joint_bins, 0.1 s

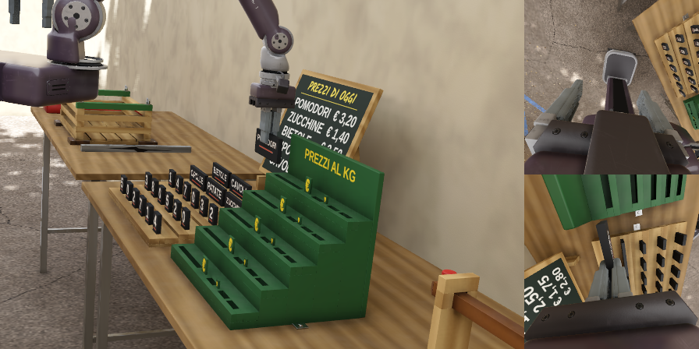R joints 61 39 16 89 1 35 -107, 273 -571 256, 1 0 -100, -70 71 -1, 9. L joints -9 -2 0 129 0 53 9, 318 146 454, 0 0 -100, 0 -100 0, 94. Torso joints 871. Base. Camera -1290 -1151 545, 91 34 -22, 37 -92 9

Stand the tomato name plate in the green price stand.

139 129 127 125 128 131 117 0 128 128 128 128 128 128 128 255 128 128 128 128
